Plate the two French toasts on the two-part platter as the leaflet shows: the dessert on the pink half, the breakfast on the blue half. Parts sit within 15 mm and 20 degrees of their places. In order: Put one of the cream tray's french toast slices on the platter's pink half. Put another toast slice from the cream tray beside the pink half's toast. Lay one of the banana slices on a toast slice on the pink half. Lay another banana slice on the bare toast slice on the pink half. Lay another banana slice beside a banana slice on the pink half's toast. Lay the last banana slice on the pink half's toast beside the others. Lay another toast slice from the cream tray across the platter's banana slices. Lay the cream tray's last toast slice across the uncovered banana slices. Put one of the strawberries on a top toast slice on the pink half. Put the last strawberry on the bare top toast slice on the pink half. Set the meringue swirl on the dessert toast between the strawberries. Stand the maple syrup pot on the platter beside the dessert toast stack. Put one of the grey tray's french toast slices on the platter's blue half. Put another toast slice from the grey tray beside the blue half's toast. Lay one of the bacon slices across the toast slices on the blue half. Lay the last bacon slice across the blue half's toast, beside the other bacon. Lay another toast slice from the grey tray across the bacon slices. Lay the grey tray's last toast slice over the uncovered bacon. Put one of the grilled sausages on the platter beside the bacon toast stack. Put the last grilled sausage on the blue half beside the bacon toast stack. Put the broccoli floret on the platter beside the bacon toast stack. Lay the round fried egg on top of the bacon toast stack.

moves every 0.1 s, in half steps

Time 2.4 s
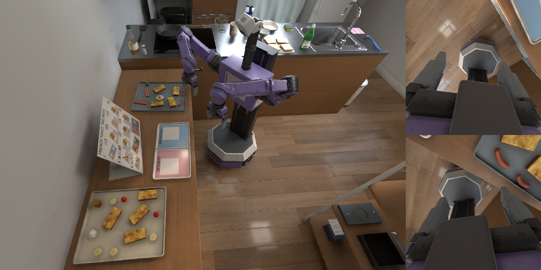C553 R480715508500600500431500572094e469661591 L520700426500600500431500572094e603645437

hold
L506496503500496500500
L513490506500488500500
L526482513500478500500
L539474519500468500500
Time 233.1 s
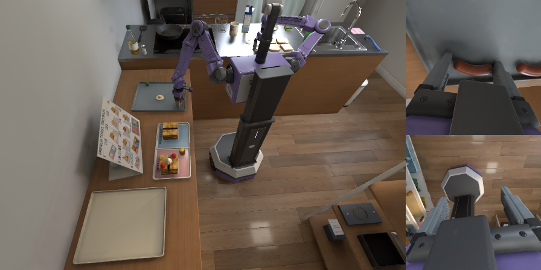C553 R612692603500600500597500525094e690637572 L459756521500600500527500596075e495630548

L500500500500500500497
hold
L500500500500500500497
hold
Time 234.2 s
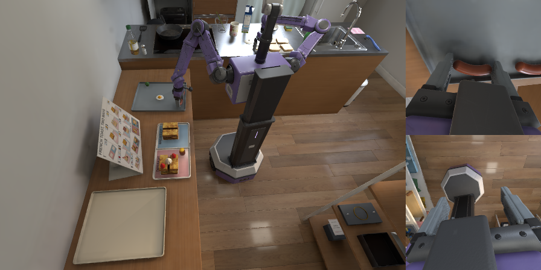C553 R612692603500600500597500525094e690637572 L459754521500600500527500596069e497629548

L493430483500484500500e554478506
L482436469500468500500
L473450453500454500500
L465468444500444500500
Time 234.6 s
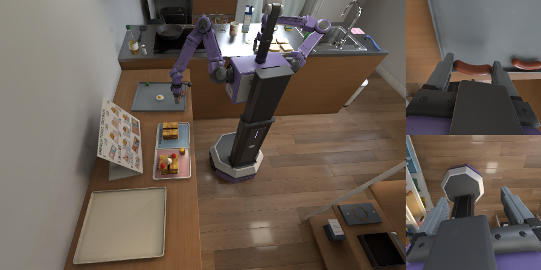C553 R612692603500600500597500525094e690637572 L457744516499600500512500599069e503626548

L465480439500438500500
L467488438500436500500
L470490439500436500500e458514492
L475492440500438500500
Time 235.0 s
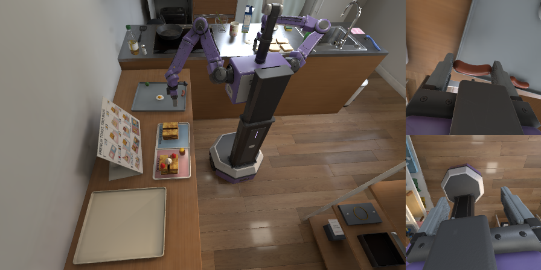C553 R612692603500600500597500525094e690637572 L451741507500600500477500597069e497627545

L480492440498438501500
L485492442498438501500
L487492441500436500500
L492492442500436500500
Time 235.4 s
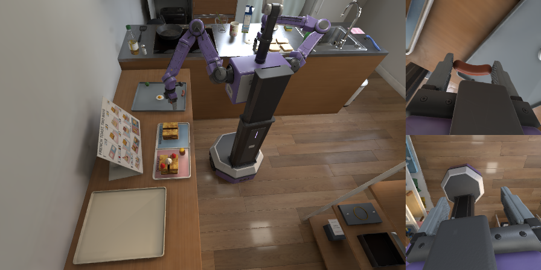C553 R612692603500600500597500525094e690637572 L448740497500600500445500583069e491629543

L495494443500438500500e467512487
L498494444499438498500
L499492445499438498500
L502492443498438501500
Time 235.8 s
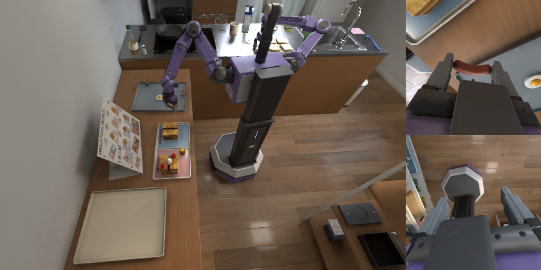C553 R612692603500600500597500525094e690637572 L448739488500600500419500559069e486631540

L505492444498438501500
L508494445498438501500
L510494446500436500500e473510481
L513496446500436500500e473512481
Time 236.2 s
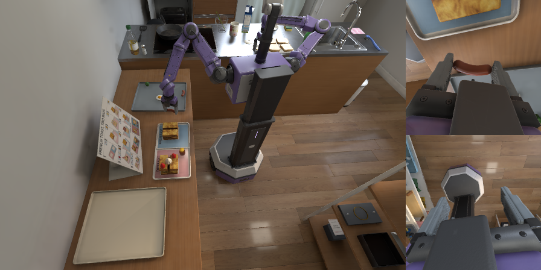C553 R612692603500600500597500525094e690637572 L449738479500600500404500527069e482631537

L516498447500436500500
L519500448500438500500
L519500448500438500500
L521500449500438500500
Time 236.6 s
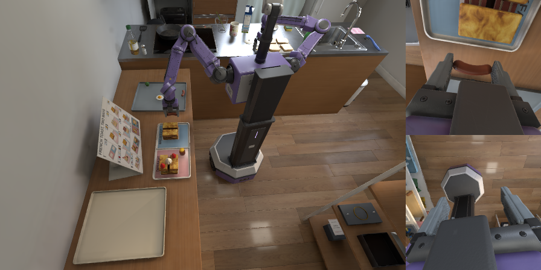C553 R612692603500600500597500525094e690637572 L451738470500600500400500491069e477633533

L523500448500438500500
L526500448498438501500e476512474
L526500448497438499500e476514474
L528500449499438498500e476514474
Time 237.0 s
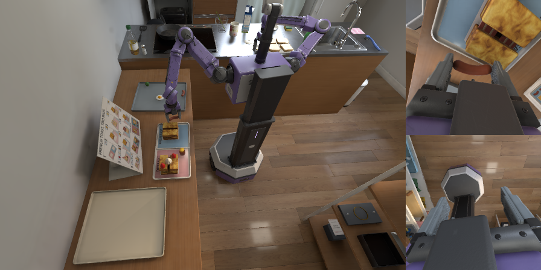C553 R612692603500600500597500525094e690637572 L455738462500600500410500457069e473634528

L528500449500438500500e476514470
L531500450500436500500
L531498450498436501500
L533498449500438500500
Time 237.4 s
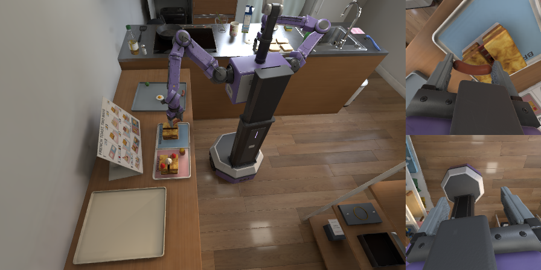C553 R612692603500600500597500525094e690637572 L460738454500600500431500428069e470636523

L534500451500438500500
L534500451500438500500
L534500451499438498500
L536500450499438498500
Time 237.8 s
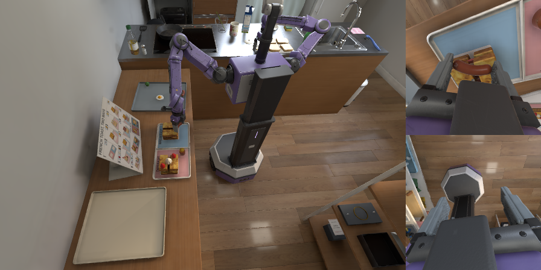C553 R612692603500600500597500525094e690637572 L465737446500600500460500408069e466638516

L537500451499438498500e478520462
L536500454498442501500e481520463
L532500459498448501500
L525502467500458500500
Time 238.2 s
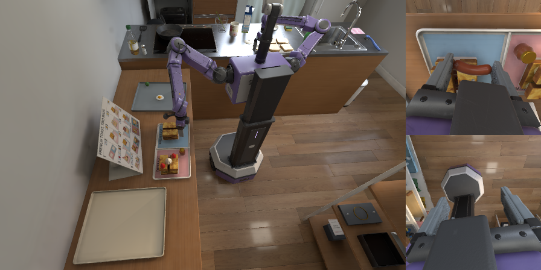C553 R612692603500600500597500525094e690637572 L471738438500600500492500400069e463641510

L518502476500468500500
L510502485
L505502493
hold
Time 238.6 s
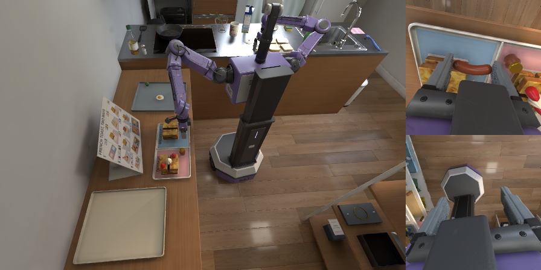C553 R612692603500600500597500525094e690637572 L473738435500600500506500400069e462642507

hold
hold
L500528500
L500558500498498501500
L500578500
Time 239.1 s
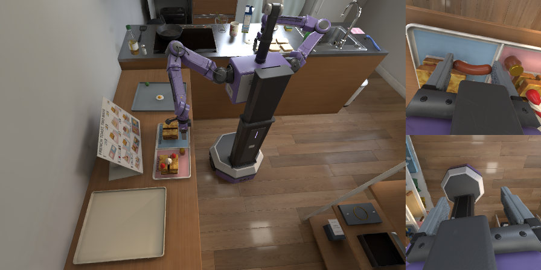C553 R612692603500600500597500525094e690637572 L473742435500600500506500400069e461643505

L500578500
L500566500
L501552502
L501536502
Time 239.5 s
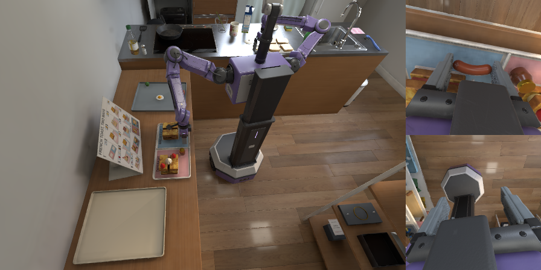C553 R612692603500600500597500525094e690637572 L473753435500600500507500400069e459647500

L501524502
L500512500
hold
hold
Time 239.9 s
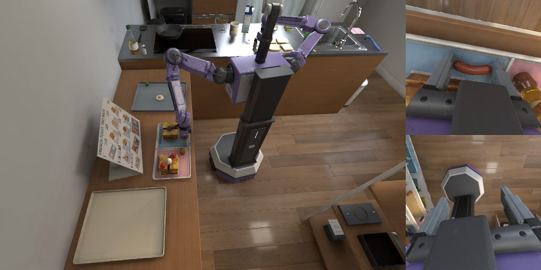C553 R612692603500600500597500525094e690637572 L473756435500600500507500400069e459649499

hold
L500500500500500500510
hold
hold
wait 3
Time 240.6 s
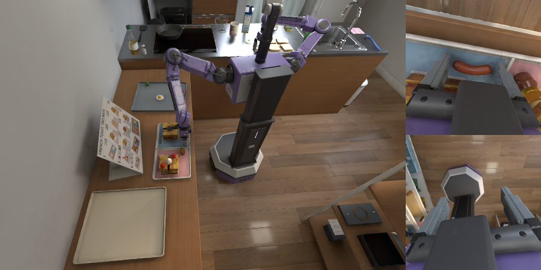C553 R612692603500600500597500525094e690637572 L473756435500600500507500400079e459649499

L500484500
L500464500502500499500
L500436500
L499416503500502500500e515470542
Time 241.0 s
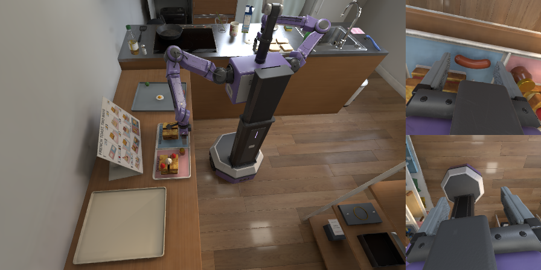C553 R612692603500600500597500525094e690637572 L473750435500600500507500400079e459646501

L489406513500512500500
L477410529500526500500
L460434546500542500500
L450462558502552499500
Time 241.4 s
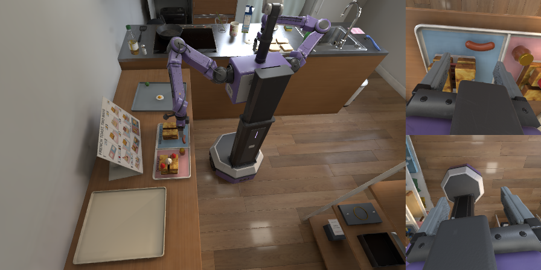C553 R612692603500600500597500525094e690637572 L469736440500600499492499400079e464640511

L445486566502560499500
L445498569502562499500
L447504569500562500500e527488556
L450504570500562500500e526492554
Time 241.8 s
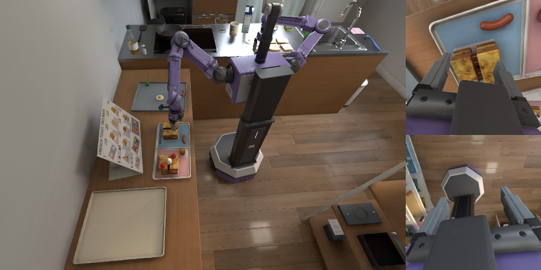C553 R612692603500600500597500525094e690637572 L460736451500600500458500409079e468636520

L456506571500562500500
L458506572500562500500
L462506570500562500500
L465506571502562499500
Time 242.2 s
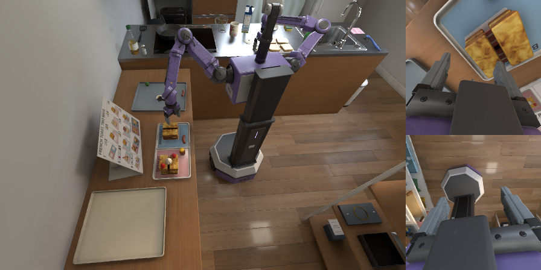C553 R612692603500600500597500525094e690637572 L454737462500600499429500429079e473635528

L466506570502562499500
L470506572501562502500e528494537
L473506573501562502500
L477506573500562500500
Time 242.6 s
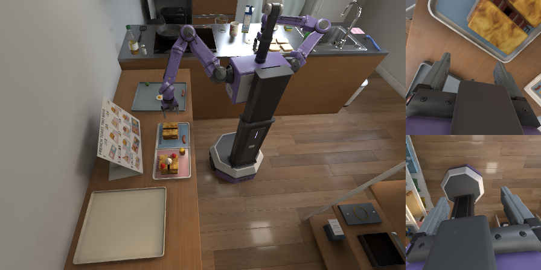C553 R612692603500600500597500525094e690637572 L449738474500600499409500458079e478634535

L480506574500562500500
L483506572500562500500
L486506572500562500500e535494528
L489506573502562499500e535496528
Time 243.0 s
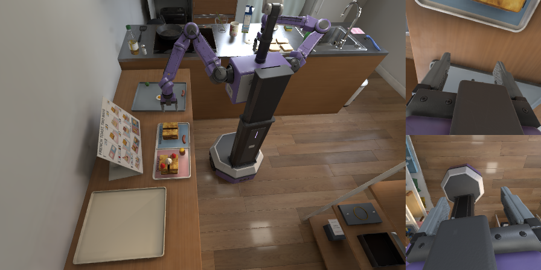C553 R612692603500600500597500525094e690637572 L446739486500600499400500492079e483632540

L492506574502562499500e536496530
L494506575502562499500e536494528
L499506574500562500500e538494527
L503506574500562500500e539492524
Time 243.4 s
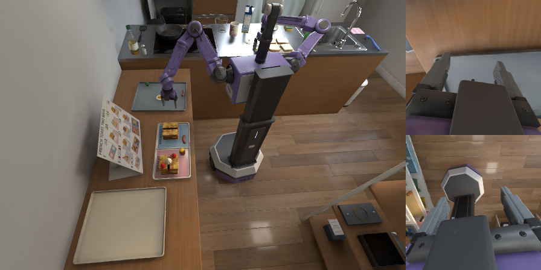C553 R612692603500600500597500525094e690637572 L445740498500600499404500527079e489632545

L506506575501562502500e541492523
L509506576503562501500e540494521
L511506576502562499500
L514506577500562500500
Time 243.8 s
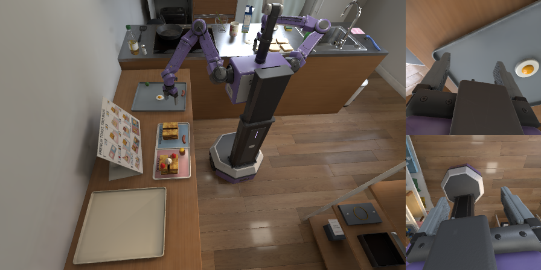C553 R612692603500600500597500525094e690637572 L447741510500600499419500559079e496631549

L517506578500562500500
L520506576500562500500
L525506576502562499500
L528506576502562499500e547496517
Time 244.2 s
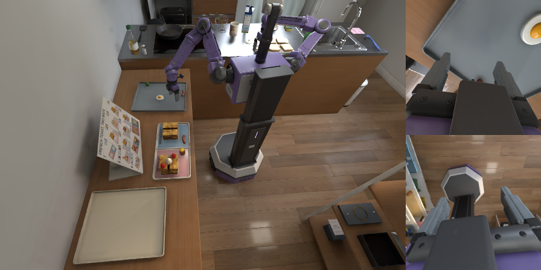C553 R612692603500600500597500525094e690637572 L450742523499600499445500583079e503630551

L529506578502562499500
L531506579500562500500
L536506579500562500500
L539508577500560500500
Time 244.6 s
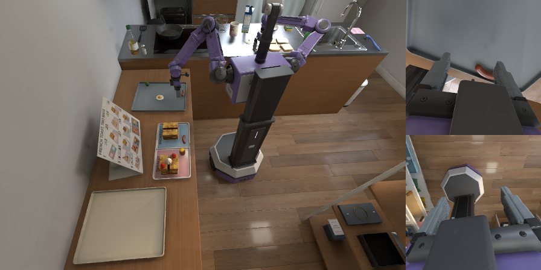C553 R612692603500600500597500525094e690637572 L455743536499600499477500597079e511629554

L539518572502556499500e539504512
L537530564502552499500e527510515
L530538552500542500500e511514515
L523538540500532500500e500514512
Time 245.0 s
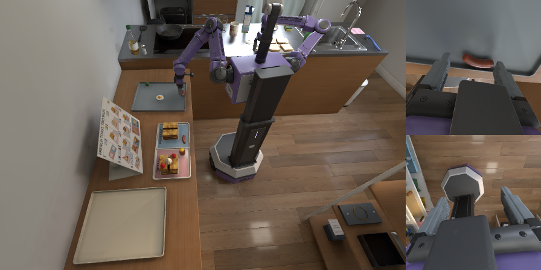C553 R612692603500600500597500525094e690637572 L461748546499600500505500600079e517631556

L514528524e498510508
L509516511
hold
hold
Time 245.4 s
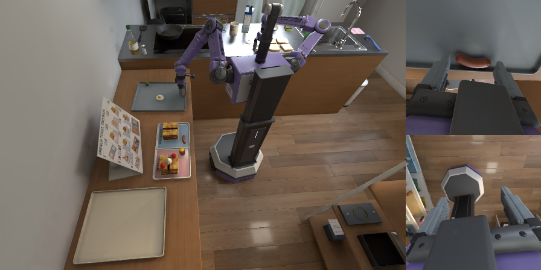C553 R612692603500600500597500525094e690637572 L462751548499600500510500599079e517632557

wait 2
L500502500
L500506500502500499500
L500510500
L500512500
